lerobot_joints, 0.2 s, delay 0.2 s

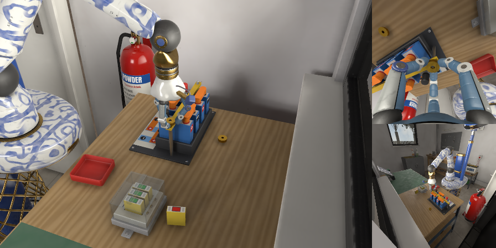R joints -21 28 -13 94 8 59 156, 534 100 137, 1 2 -100, -87 -50 -1, 22, tips 0 -21 146, 14 9 145, -18 9 146. Torso joints 481. Base. Camera 825 -585 692, -26 75 -61, 94 33 0
{"j1.pos": -21.0, "j2.pos": 27.8, "j3.pos": -12.7, "j4.pos": 93.9, "j5.pos": 8.0, "j6.pos": 58.7, "j7.pos": 155.6, "grip.pos": 16, "thumb_x.pos": 0.0, "thumb_y.pos": -20.7, "thumb_z.pos": 146.4, "index_x.pos": 13.9, "index_y.pos": 9.2, "index_z.pos": 145.4, "middle_x.pos": -17.8, "middle_y.pos": 9.3, "middle_z.pos": 146.0, "t1.pos": 481.5, "forward.pos": 0.0, "left.pos": 0.0, "turn_left.pos": 0.0}

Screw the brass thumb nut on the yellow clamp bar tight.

{"j1.pos": -19.1, "j2.pos": 27.8, "j3.pos": -10.1, "j4.pos": 93.2, "j5.pos": 6.3, "j6.pos": 59.1, "j7.pos": 143.4, "grip.pos": 18, "thumb_x.pos": 0.0, "thumb_y.pos": -23.3, "thumb_z.pos": 146.7, "index_x.pos": 15.1, "index_y.pos": 9.5, "index_z.pos": 145.7, "middle_x.pos": -19.7, "middle_y.pos": 10.8, "middle_z.pos": 146.7, "t1.pos": 481.5, "forward.pos": -0.1, "left.pos": 0.1, "turn_left.pos": 0.0}
